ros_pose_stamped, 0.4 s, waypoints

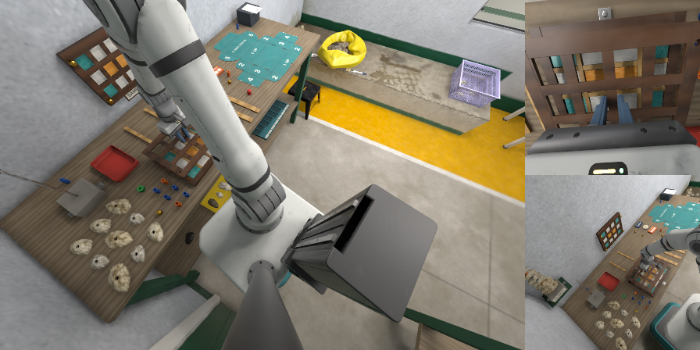R 487 -33 891, 0 0 -100, -17 99 0, 17. Base. Camera -39 104 1486, 26 -32 -91, -77 -63 0
pose: {position: {x: 0.4873, y: -0.0327, z: 0.8915}, orientation: {x: -0.083, y: 0.997, z: 0.002, w: 0.001}}
gripper: {position: 0.0174}
base: {forward: 0.0000, left: 0.0000, turn_left: 0.000}

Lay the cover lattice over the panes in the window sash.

pose: {position: {x: 0.4599, y: -0.0370, z: 0.8775}, orientation: {x: -0.086, y: 0.996, z: 0.000, w: -0.003}}
gripper: {position: 0.0001}
base: {forward: -0.0007, left: 0.0000, turn_left: 0.001}
